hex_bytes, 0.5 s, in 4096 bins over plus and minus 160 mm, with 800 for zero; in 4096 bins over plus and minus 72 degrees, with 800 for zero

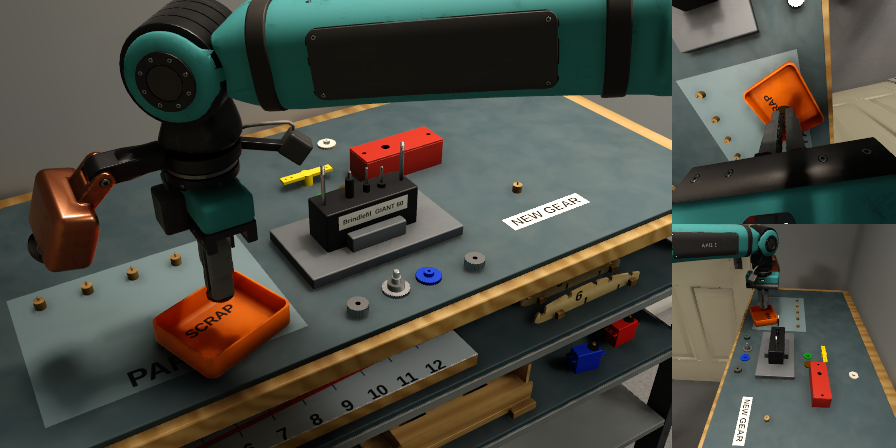R -122 446 563, 0 100 0, 49 0 -87, 7. Camera 520, -1 56 83, 100 2 0

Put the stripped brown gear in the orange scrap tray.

815814810800800800FFF
